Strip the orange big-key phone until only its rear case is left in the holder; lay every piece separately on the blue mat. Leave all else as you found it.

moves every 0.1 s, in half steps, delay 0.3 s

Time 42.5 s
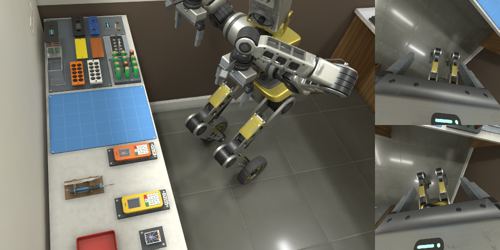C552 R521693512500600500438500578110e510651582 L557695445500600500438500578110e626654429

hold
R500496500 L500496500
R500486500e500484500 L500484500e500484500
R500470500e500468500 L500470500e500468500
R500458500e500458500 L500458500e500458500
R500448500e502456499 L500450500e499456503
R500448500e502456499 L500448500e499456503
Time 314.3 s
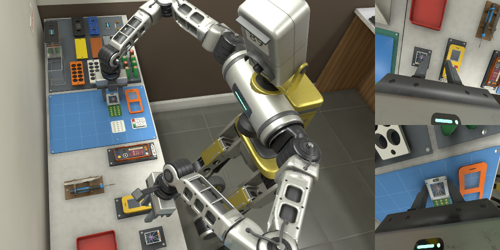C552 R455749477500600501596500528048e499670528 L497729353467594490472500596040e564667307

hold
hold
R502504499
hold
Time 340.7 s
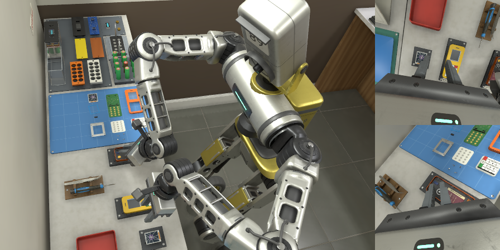C552 R473742412439571534549500587013e487661449 L497729353467594490472500596040e564667307

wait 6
R503512501
R503522501499500498500
R502522499
R500514500
R500508500
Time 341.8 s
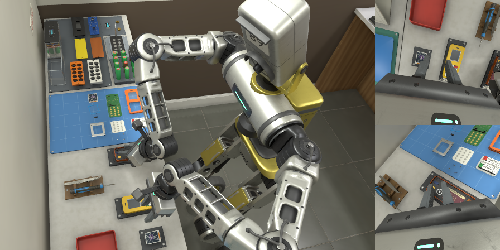C552 R473742412438571535549500587020e487662449 L497729353467594490472500596040e564667307

hold
hold
R503504501500500500494
hold
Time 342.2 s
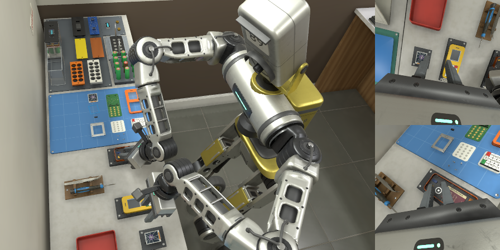C552 R473746412438571534549500587020e487664448 L497729353467594490472500596040e564666307

hold
hold
R502504499499500498497
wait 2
R503498501
R503492501
R502482499
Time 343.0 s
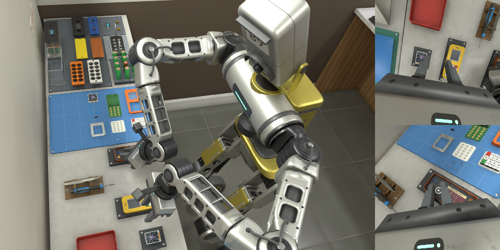C552 R473746412438571534549500587016e487664448 L497729353467594490472500596040e564667307

R500476500
R498482501
hold
hold
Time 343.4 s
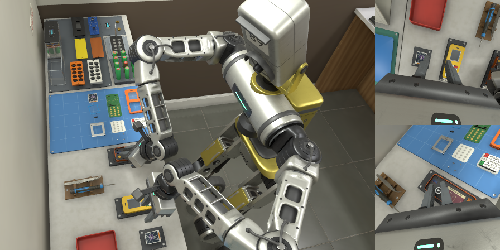C552 R474743412439571534549500587016e487663449 L497729353467594490472500596040e564667307

hold
R481490505502490499500
R458482512500478500500
R426490520500464500500
R405502526500452500500e476490593
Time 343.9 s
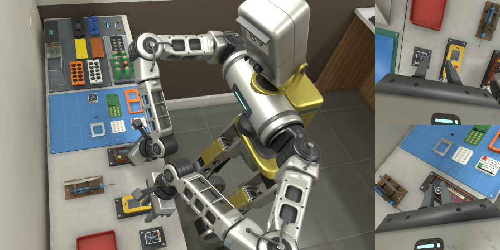C552 R473741413439571534549500587016e487661450 L497729353467594490472500596040e564667307

R396508530500446500500e472516620
R398510531498446501500e479528628
R415516524498456501500e489536605
R438524518500466500500e496534572
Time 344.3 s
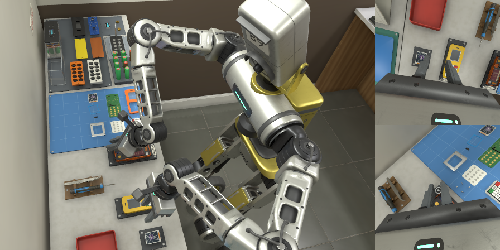C552 R459740417432571518526500597016e484657463 L497729353467594491472500596040e564667307

R467528509500482500500
R489530504500494500500
R499520498
R499506498500500500506
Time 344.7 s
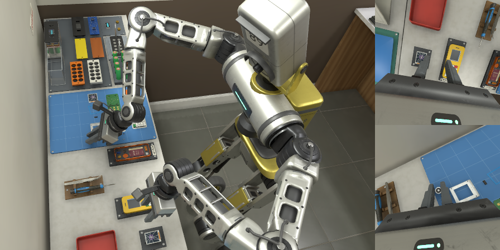C552 R441743422430571495493500600016e481664485 L497729353467594491472500596040e564666307

R500502500
hold
hold
hold
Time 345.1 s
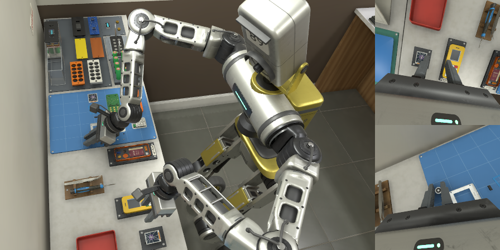C552 R439747423430571493490500599022e481667486 L497729353467594490472500596040e564666307

hold
R506476500496504495532
R514456499491510488500
R528464495484520476500
R543490494477528462500
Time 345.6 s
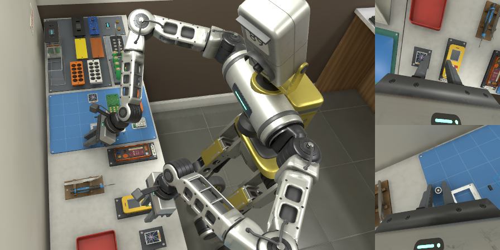C552 R440747423431572493490500600025e481667486 L497729353467594490472500596040e564666307

R549500494473534457500
R553500492470534456500
R553500492470534456500
R552500491470534456500
